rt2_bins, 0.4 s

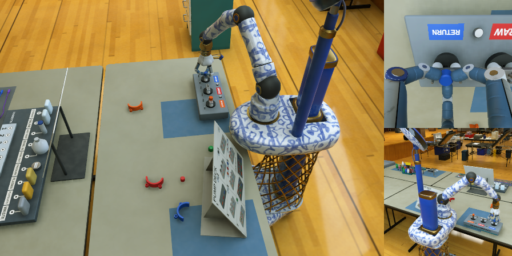R 283 -434 896, 0 0 -100, 51 86 0, 16, tips 0 -20 131, 13 7 130, -13 6 131. Base. Camera 534 1178 2166, -7 -68 -73, -99 12 -1

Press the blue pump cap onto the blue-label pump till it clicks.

0 128 128 133 128 128 128 250 128 121 133 135 134 134 120 133 135 128 128 128
